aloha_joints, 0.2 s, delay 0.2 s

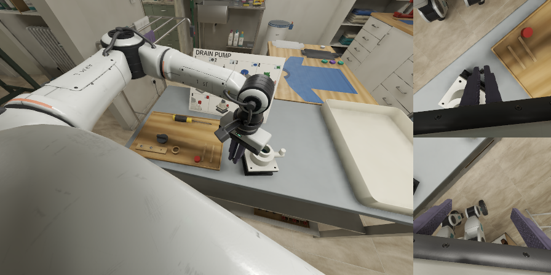R joints 136 75 -111 126 -67 102 -99, 320 -320 265, 0 0 -100, -50 -86 0, 128. L joints 91 29 -96 112 -92 85 72, 385 84 102, 0 1 -100, 19 98 1, 10. Torso joints 375. Base. Head 32 52. Camera 134 40 526, 52 32 -79, 53 -85 0
[1.582, 0.510, -1.676, 1.958, -1.597, 1.485, 1.259, 0.08, 2.369, 1.315, -1.942, 2.202, -1.173, 1.779, -1.720, 1.00, 0.375, 0.000, 0.000, 0.000, 0.558, 0.914]

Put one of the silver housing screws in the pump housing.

[1.562, 0.305, -1.667, 1.768, -1.600, 1.477, 1.265, 0.00, 2.369, 1.315, -1.941, 2.202, -1.173, 1.778, -1.720, 1.00, 0.376, 0.000, 0.000, 0.000, 0.557, 0.914]
